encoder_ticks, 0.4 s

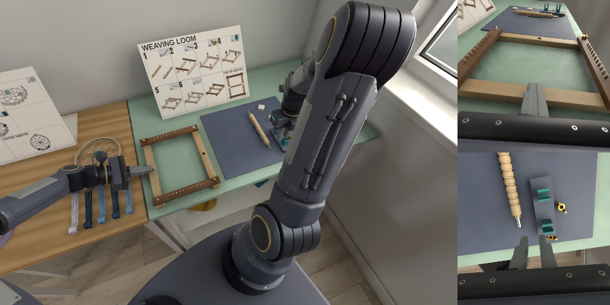R joints 18 17 -31 108 -7 43 -23, 315 -481 95, 0 0 -100, -31 -95 0, 17. L joints 21 72 29 79 20 51 60, 508 -21 31, -16 -90 -41, -98 18 -1, 0. Torso joints 481. Base. Head -35 56. Camera 28 -42 703, 46 -32 -83, -57 -82 0
2250,2241,1700,3274,1964,2538,1787,17,2286,2862,2381,2951,2271,2624,2732,0,481,0,0,2048,1650,2684

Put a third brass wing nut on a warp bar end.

2406,2284,1779,3157,1985,2585,1372,17,2279,2864,2365,2951,2259,2608,2737,0,480,0,0,2048,1651,2684
